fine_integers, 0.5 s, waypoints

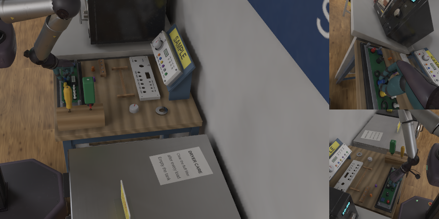R 330 85 50, 12 -1 -99, 69 72 7, 7, tips 14 35 125, 24 56 126, 7 58 125, -10 41 61, -21 40 55. Base. Camera 297 -1507 1209, 24 72 -65, 96 -27 5
32983,8497,4989,11369,28065,512,694,1432,3509,12466,2388,5636,12614,654,5770,12549,-997,4083,6103,-2146,4015,5526,0,0,0

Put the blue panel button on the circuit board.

33013,8520,4732,11372,28064,508,898,1486,3329,12500,2403,5863,12619,656,5984,12550,-1011,4060,6157,-2108,4014,5520,25,23,-1
